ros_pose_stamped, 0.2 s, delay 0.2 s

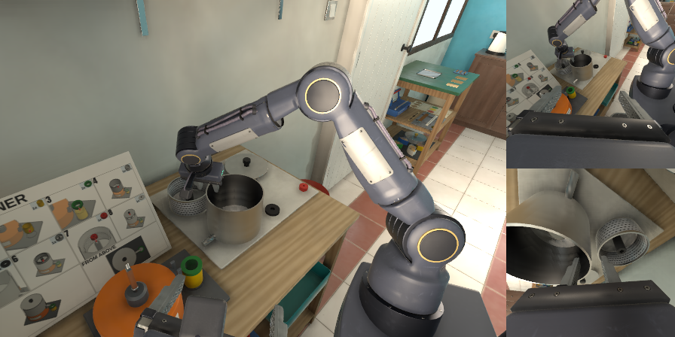R 580 -329 142, 4 -44 -90, 99 10 0, 40. L 364 104 368, 12 -88 -47, -99 -6 -14, 110. Base. Camera 303 266 689, 19 -79 -59, -96 -27 5
right_pose: {position: {x: 0.5795, y: -0.3288, z: 0.1423}, orientation: {x: 0.653, y: 0.723, z: -0.151, w: 0.167}}
right_gripper: {position: 0.0398}
left_pose: {position: {x: 0.3635, y: 0.1037, z: 0.3683}, orientation: {x: 0.599, y: -0.611, z: 0.416, w: 0.307}}
left_gripper: {position: 0.1100}
base: {forward: 0.0000, left: 0.0000, turn_left: 0.000}

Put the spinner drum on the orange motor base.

right_pose: {position: {x: 0.5801, y: -0.3307, z: 0.1196}, orientation: {x: 0.653, y: 0.723, z: -0.151, w: 0.166}}
right_gripper: {position: 0.0148}
left_pose: {position: {x: 0.3633, y: 0.1038, z: 0.3685}, orientation: {x: 0.599, y: -0.612, z: 0.416, w: 0.307}}
